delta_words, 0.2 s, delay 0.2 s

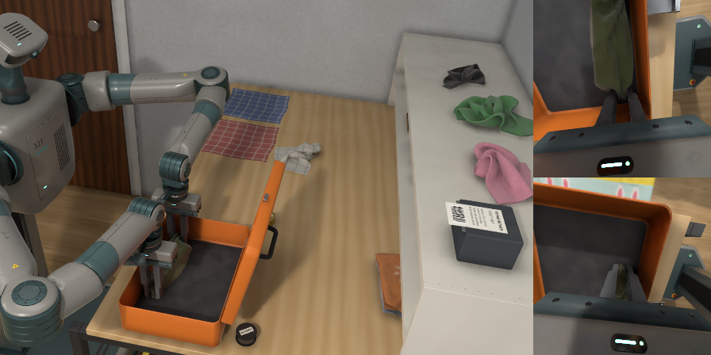R -228 1040 947, 1 100 0, -98 1 19, 19. L -191 1041 1149, 1 100 0, -98 1 18, 23. Base. Camera 1068, 4 57 82, 100 -6 0

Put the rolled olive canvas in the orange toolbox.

R left 2 down 3 tipleft 1 open 7 L left 1 down 2 tipaway 0 open 2 B500500500
